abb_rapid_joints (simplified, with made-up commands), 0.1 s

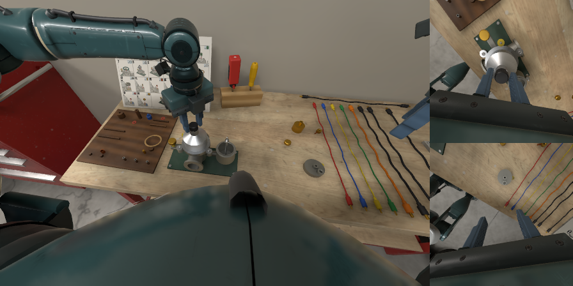R joints 123 71 -102 116 -71 103 0, 366 -318 1099, -1 0 -100, 72 -69 0, 58. L joints 102 37 -99 113 98 -85 -60, 403 119 990, 1 2 -100, 71 -71 -1, 32. Torso joints 397. Base. Head 8 53. Camera 102 11 1317, 60 9 -80, 15 -99 0
T_ROB_R: MoveAbsJ [123.0,70.8,-101.5,116.3,-71.4,103.3,0.1], v10, fine, tool0;
T_ROB_R: g_MoveTo 57.9;
T_ROB_L: MoveAbsJ [102.4,36.5,-99.5,112.9,97.7,-85.4,-60.0], v10, fine, tool0;
T_ROB_L: g_MoveTo 31.7;
Set_torso [397.0];
Set_base [0.0,0.0,0.0];
Set_head [8.5,52.9];

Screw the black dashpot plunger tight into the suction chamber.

T_ROB_R: MoveAbsJ [122.9,70.9,-101.6,116.4,-71.4,103.2,0.1], v10, fine, tool0;
T_ROB_L: MoveAbsJ [103.1,36.6,-100.5,113.0,98.0,-84.5,-33.1], v40, fine, tool0;
Set_torso [397.8];
Set_base [0.0,-0.1,0.0];
